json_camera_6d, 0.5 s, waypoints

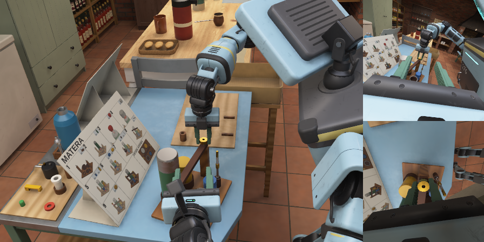R 76 66 1178, 8 81 58, 99 0 -14, 26. L 26 117 753, 6 -51 86, 99 -7 -11, 57. Base. Camera 909, -8 -82 -57
{"right": {"position": [0.076, 0.066, 1.178], "rotation": [0.114, -0.582, 0.805, 0.990, 0.001, -0.139], "gripper": 0.026}, "left": {"position": [0.026, 0.117, 0.753], "rotation": [-0.118, -0.856, -0.503, 0.991, -0.072, -0.110], "gripper": 0.057}, "base": [0.000, 0.000, 0.000]}

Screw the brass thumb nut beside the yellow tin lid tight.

{"right": {"position": [0.077, 0.064, 1.178], "rotation": [0.114, -0.582, 0.805, 0.990, 0.001, -0.139], "gripper": 0.037}, "left": {"position": [0.026, 0.117, 0.753], "rotation": [-0.117, -0.857, -0.502, 0.991, -0.072, -0.109], "gripper": 0.057}, "base": [0.000, 0.000, 0.000]}
